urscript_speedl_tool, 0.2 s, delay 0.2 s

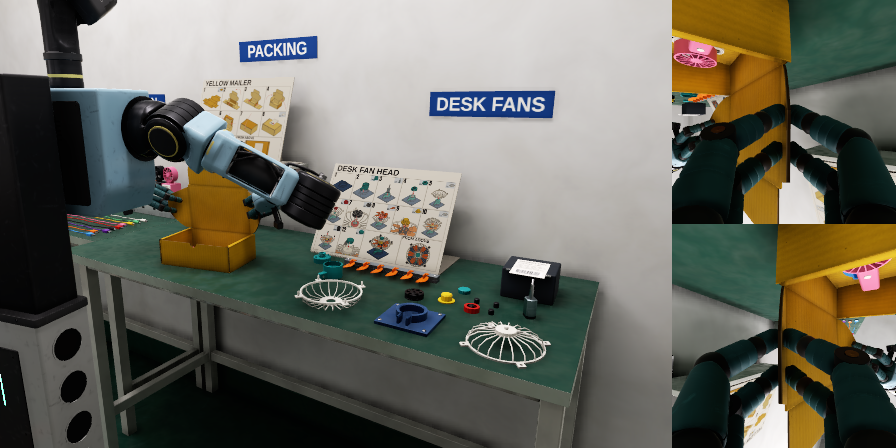R -229 298 1364, -48 48 73, -82 5 -57, 0, tips 18 -8 129, 19 5 130, -19 6 130, -19 -7 131. L -490 301 1457, 83 48 27, -28 -5 96, 0, tips 18 8 130, 19 -5 130, -19 -6 130, -19 6 130. Base. Camera 455, 0 24 97, 100 0 0

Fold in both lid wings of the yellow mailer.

speedl(in_tool([0.002, 0.034, 0.004, 0.60, -0.09, 0.29]), a=5) # right
rq_move(255) # right
set_thumb([0.000, 0.000, 0.000]) # right
set_index([0.000, 0.000, 0.000]) # right
set_middle([0.000, 0.000, 0.000]) # right
set_ring([0.000, 0.000, 0.000]) # right
speedl(in_tool([0.004, -0.031, -0.001, -0.61, -0.08, -0.34]), a=5) # left
rq_move(255) # left
set_thumb([0.000, 0.000, 0.000]) # left
set_index([0.000, 0.000, 0.000]) # left
set_middle([0.000, 0.000, 0.000]) # left
set_ring([0.000, 0.000, 0.000]) # left
set_base([0.000, 0.000, 0.00])
